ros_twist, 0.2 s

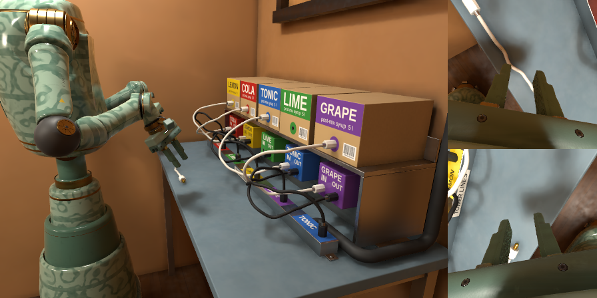R 359 -251 932, 51 -5 -86, -70 -62 -37, 31. L 357 248 934, 45 20 -87, 70 -68 21, 31. Base. Camera 199 -1207 1253, 29 91 -28, 95 -31 -1

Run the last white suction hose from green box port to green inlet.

right_twist: {linear: {x: 0.000, y: 0.000, z: 0.000}, angular: {x: 0.00, y: 0.00, z: 0.00}}
right_gripper: {position: 0.031}
left_twist: {linear: {x: 0.000, y: 0.000, z: 0.000}, angular: {x: 0.00, y: 0.00, z: 0.00}}
left_gripper: {position: 0.031}
cmd_vel: {linear: {x: -0.085, y: 0.130}, angular: {z: 0.00}}
